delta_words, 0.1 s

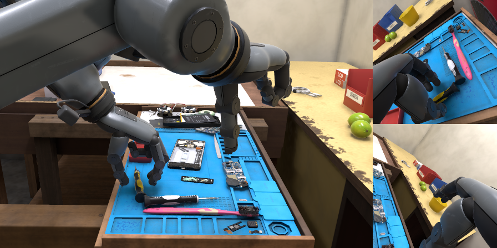R 96 152 442, 29 90 33, 59 -44 68, 96, tips 16 -13 122, 29 105 124, 6 107 124, -13 41 66. L -79 320 559, 2 100 0, -97 2 -22, 33, tips 16 -22 123, 26 -72 125, 6 -72 125, -13 -40 66. Camera 353, 1 36 93, 100 -3 0

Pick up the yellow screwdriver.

R right 0t500500500i500501500m500500500r500500500 L down 10 tipaway 0 open 1t500500500i500500500m500501500r500500500
